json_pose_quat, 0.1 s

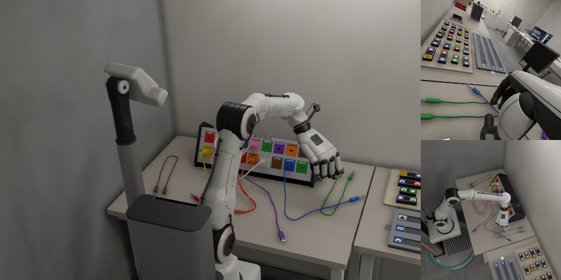R 596 -230 92, 11 -7 -99, -54 -84 0, 13, tips 24 42 155, 24 91 157, 9 61 105, -14 57 94, -31 55 85. Base. Camera -1007 -510 1178, 79 36 -50, 38 -92 -7
{"arm": {"position": [0.596, -0.230, 0.092], "rotation": [0.017, 0.958, -0.280, 0.063], "gripper": 0.013, "thumb": [0.024, 0.042, 0.155], "index": [0.024, 0.091, 0.157], "middle": [0.009, 0.061, 0.105], "ring": [-0.014, 0.057, 0.094], "little": [-0.031, 0.055, 0.085]}, "base": [0.000, 0.000, 0.000]}

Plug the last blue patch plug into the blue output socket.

{"arm": {"position": [0.585, -0.278, 0.064], "rotation": [0.037, 0.934, -0.343, 0.095], "thumb": [0.024, 0.042, 0.154], "index": [0.024, 0.091, 0.156], "middle": [0.008, 0.062, 0.106], "ring": [-0.014, 0.058, 0.093], "little": [-0.030, 0.055, 0.084]}}
